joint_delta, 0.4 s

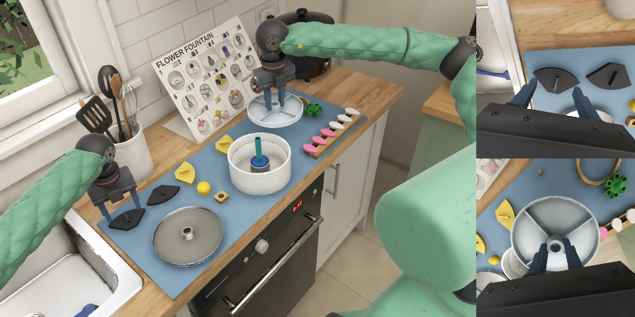R joints 102 36 -85 100 -79 100 -114, 770 -102 168, 0 0 -100, -2 -100 0, 31. L joints 114 67 -110 113 99 -88 50, 695 406 60, 0 0 -100, 9 -100 0, 70. Torso joints 552. Camera -57 337 799, 70 -26 -67, -42 -90 -10

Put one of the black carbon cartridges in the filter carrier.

R515458519548534504616469 L500499500500500500501500
